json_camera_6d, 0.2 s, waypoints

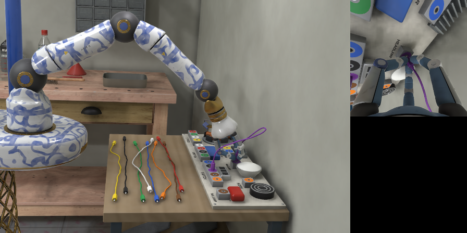R 206 133 1451, 42 86 29, 90 -44 -1, 6, tips 0 -10 143, 10 6 145, -10 6 145. Base. Camera 562, 6 -96 -27
{"arm": {"position": [0.206, 0.133, 1.451], "rotation": [-0.121, -0.268, 0.956, 0.900, -0.436, -0.008], "gripper": 0.006, "thumb": [0.000, -0.010, 0.143], "index": [0.010, 0.006, 0.145], "middle": [-0.010, 0.006, 0.145]}, "base": [0.000, 0.000, 0.000]}

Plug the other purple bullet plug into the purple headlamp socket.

{"arm": {"position": [0.206, 0.140, 1.453], "rotation": [-0.122, -0.269, 0.955, 0.902, -0.432, -0.007], "gripper": 0.014, "thumb": [0.000, 0.006, 0.134], "index": [-0.021, -0.007, 0.121], "middle": [0.020, -0.009, 0.121]}, "base": [0.000, 0.000, 0.000]}
